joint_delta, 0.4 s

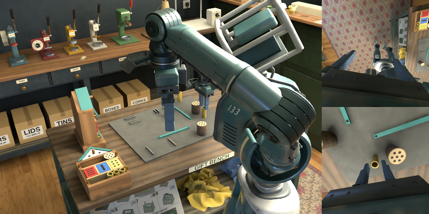R joints 59 128 -102 102 -75 51 -57, 85 -627 78, 0 2 -100, 39 -92 -2, 35. L joints 163 41 -119 92 -38 112 -133, 328 228 535, 0 0 -100, 0 -100 0, 110. Torso joints 490. Base. Camera 370 937 935, -3 -88 -48, -100 7 -5

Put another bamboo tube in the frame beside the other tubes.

R500493490499493486506500 B500500500
